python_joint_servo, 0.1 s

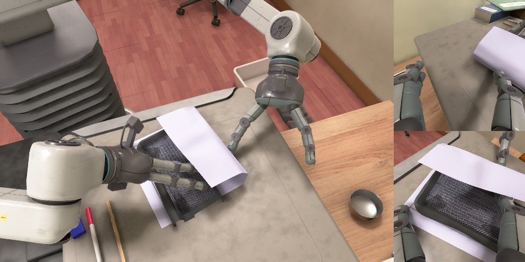R joints 77 18 -85 73 -73 56 -170, 540 137 50, -17 66 -73, 89 42 17, 126, tips 0 -97 132, 12 74 147, -12 102 130. L joints 17 46 -5 90 -88 52 -154, 644 318 69, 60 -60 -53, -74 -66 -8, 126, tips 0 75 145, 12 -74 147, -12 -74 147. Torso joints 185. Camera 876 51 571, -55 27 -79, 51 86 -7
right.servo_j([1.345, 0.323, -1.482, 1.267, -1.266, 0.978, -2.962])
right.gripper.move(0.126)
right.move_thumb(0.000, -0.097, 0.132)
right.move_index(0.012, 0.074, 0.147)
right.move_middle(-0.012, 0.102, 0.130)
left.servo_j([0.301, 0.803, -0.083, 1.566, -1.534, 0.914, -2.682])
left.gripper.move(0.126)
left.move_thumb(0.000, 0.075, 0.145)
left.move_index(0.012, -0.074, 0.147)
left.move_middle(-0.012, -0.074, 0.147)
torso.move(0.185)

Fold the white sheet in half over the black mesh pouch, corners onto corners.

right.servo_j([1.338, 0.334, -1.483, 1.284, -1.279, 0.955, -2.971])
right.move_thumb(0.000, -0.102, 0.126)
left.servo_j([0.301, 0.804, -0.083, 1.569, -1.535, 0.913, -2.680])
left.move_thumb(0.000, 0.076, 0.146)
left.move_middle(-0.012, -0.073, 0.147)
